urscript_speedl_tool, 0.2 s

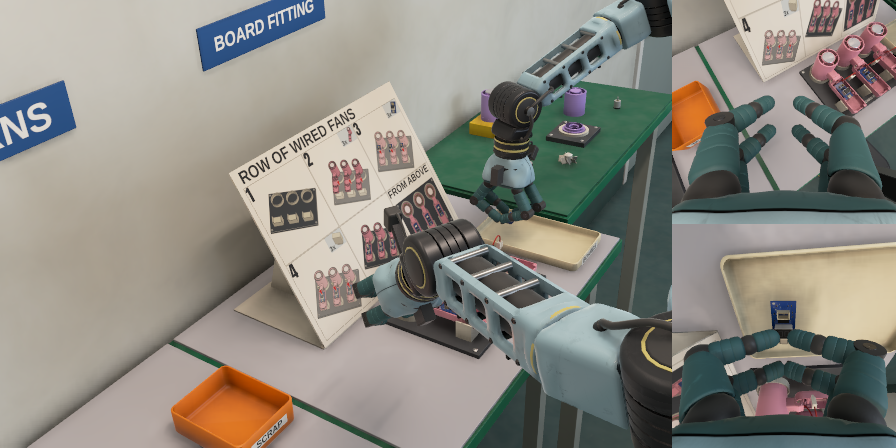R 248 716 1196, -6 100 -7, 77 0 -64, 6, tips 19 -11 109, 19 11 108, -19 6 108, -19 -6 108. L 25 588 806, -24 71 66, 94 0 34, 18, tips 19 17 131, 19 -17 131, -19 -17 131, -19 17 131. Base. Camera 752, -4 50 86, 100 8 0

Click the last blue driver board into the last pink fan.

speedl(in_tool([-0.083, 0.062, -0.171, -0.07, 0.00, -0.96]), a=5) # right
rq_move(255) # right
set_thumb([0.000, 0.005, -0.004]) # right
set_index([0.000, -0.010, -0.004]) # right
set_middle([0.000, -0.007, -0.007]) # right
set_ring([0.000, 0.006, -0.005]) # right
speedl(in_tool([0.000, 0.000, 0.000, 0.00, 0.00, 0.00]), a=5) # left
rq_move(213) # left
set_thumb([0.000, 0.000, 0.000]) # left
set_index([0.000, 0.000, 0.000]) # left
set_middle([0.000, 0.000, 0.000]) # left
set_ring([0.000, 0.000, 0.000]) # left
set_base([0.000, 0.000, 0.00])
